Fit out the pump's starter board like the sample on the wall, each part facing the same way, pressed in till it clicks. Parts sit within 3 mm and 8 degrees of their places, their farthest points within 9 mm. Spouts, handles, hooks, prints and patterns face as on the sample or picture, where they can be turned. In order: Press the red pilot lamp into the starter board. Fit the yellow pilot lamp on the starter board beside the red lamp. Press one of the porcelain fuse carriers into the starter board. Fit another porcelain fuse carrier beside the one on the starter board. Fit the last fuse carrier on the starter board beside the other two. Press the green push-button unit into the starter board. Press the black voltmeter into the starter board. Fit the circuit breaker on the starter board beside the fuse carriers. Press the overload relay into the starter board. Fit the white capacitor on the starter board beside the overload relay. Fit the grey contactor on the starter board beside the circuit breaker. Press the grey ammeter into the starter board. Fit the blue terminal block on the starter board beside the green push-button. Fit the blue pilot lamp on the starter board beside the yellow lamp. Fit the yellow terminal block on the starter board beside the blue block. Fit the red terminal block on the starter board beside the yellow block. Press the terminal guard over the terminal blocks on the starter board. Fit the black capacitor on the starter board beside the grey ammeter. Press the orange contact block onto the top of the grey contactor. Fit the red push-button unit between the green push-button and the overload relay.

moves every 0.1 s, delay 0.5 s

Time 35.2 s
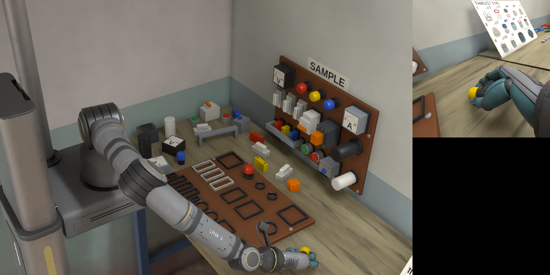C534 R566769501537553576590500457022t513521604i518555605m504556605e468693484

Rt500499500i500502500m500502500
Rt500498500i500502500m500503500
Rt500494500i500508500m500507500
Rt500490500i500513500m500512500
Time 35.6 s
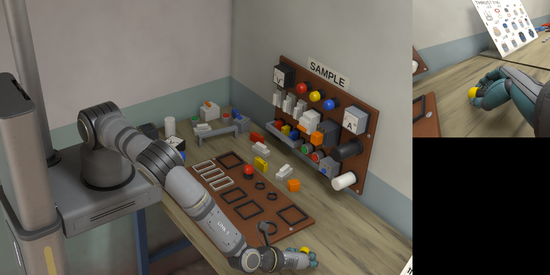C534 R566769501536554576590500457024t513519604i518555605m503556605e476686490

hold
hold
hold
hold
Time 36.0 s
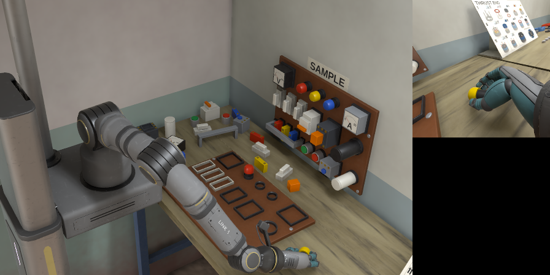C534 R566768501536554576590500457028t512517604i518558606m503559605e476686490

hold
hold
hold
hold
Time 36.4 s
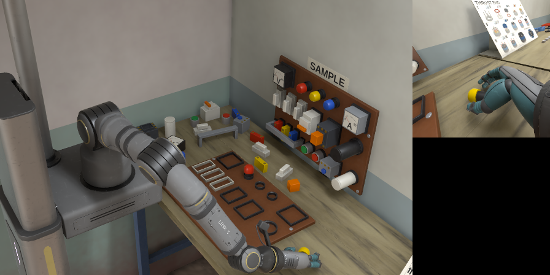C534 R566768501536554576590500457050t512508604i518570606m503571605e476686490

R499497498
R496493492
R494490488498500501500
R494489488495500502500
R496489493490500505500
R499490499485499507500
R501492503482499509500
R503493506482499509500
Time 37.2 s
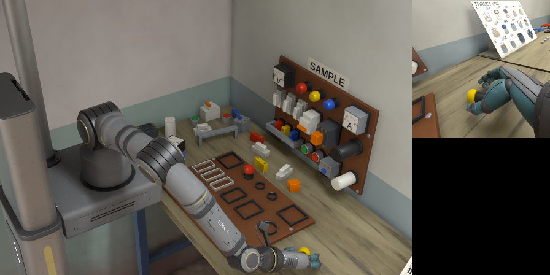C534 R565767499536554576590500457051t512507604i518570606m503571605e476685490

R503494506482500509500
R503494507482499509500
R503495508482499509500
R504495508482499508500
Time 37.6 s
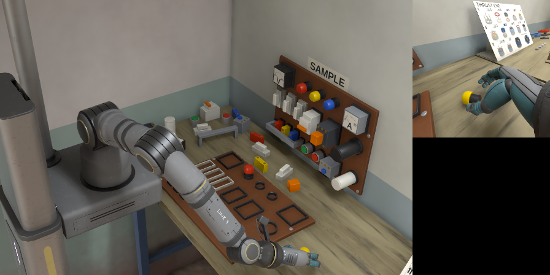C534 R564764497533565569590500457051t512507604i518570606m503571605e475678491

R503496508481500508500
R504496508481499508500e508485521
R503497508482499509500e513485528
R504498508482499509500e517486537
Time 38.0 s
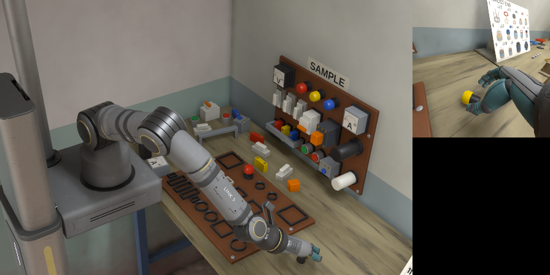C534 R564763498523583551591500458051t512507604i518570606m503571605e478668498

R504498508482500509500e518488542
R504497509481500508500e517490544
R504497508481500508500e514493542
R504497508481499508500e512497538
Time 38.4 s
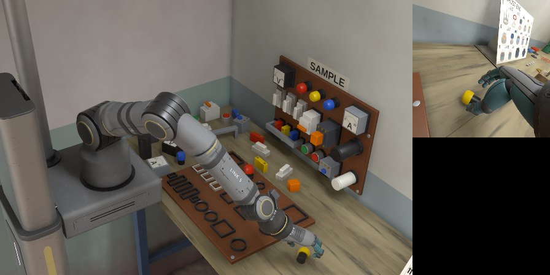C534 R565762500516593534591500459051t512507604i518570606m503571605e479664503

R504498508482499508500
R503498508482499509500
R503498508481500508500
R503499508481500508500
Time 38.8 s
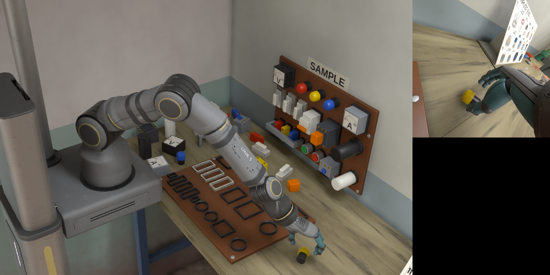C534 R566761502505599510591500459051t512507604i518570606m503571605e486659520

R504499509481500508500
R504500508482499508500
R504499509482499508500
R503500508482499508500
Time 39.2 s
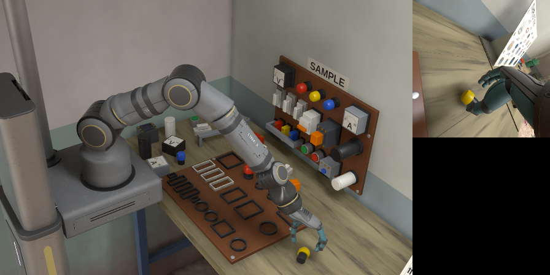C534 R567761504496600491592500460051t512507604i518570606m503571605e488659527

R503500508481500508500
R503501508481500508500
R504501508481500508500
R504502509480499509500
